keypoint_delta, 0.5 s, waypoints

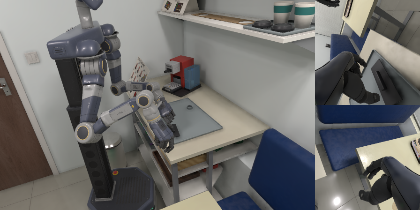R -38 647 792, -23 97 11, 80 25 -55, 35, tips 15 21 125, 24 72 126, 6 72 125, -10 40 66, -22 39 59. L 8 752 1135, 41 91 5, -13 0 99, 51, tips 15 -2 125, 15 -92 125, 6 -44 74, -10 -40 66, -22 -39 60. Base. Camera 827, -4 48 88, 100 9 0

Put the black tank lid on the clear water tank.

R500500500t500500500i500500499m500500500r500500500l500500500 L512545500501499498501500507t500500500m500500500r500500500l501500500
